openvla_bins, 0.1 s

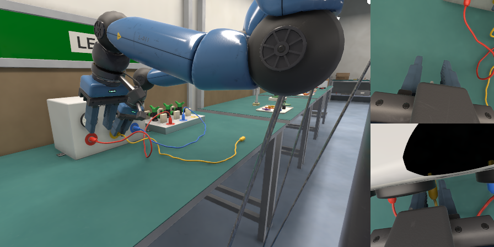R -249 31 737, -50 80 33, 61 6 79, 22. L -214 3 495, -35 81 46, 62 -17 77, 34. Base. Camera 1078, -1 -97 -25

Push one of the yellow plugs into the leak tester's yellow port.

128 128 128 128 128 128 93 128 128 128 128 128 128 93 128 128 128
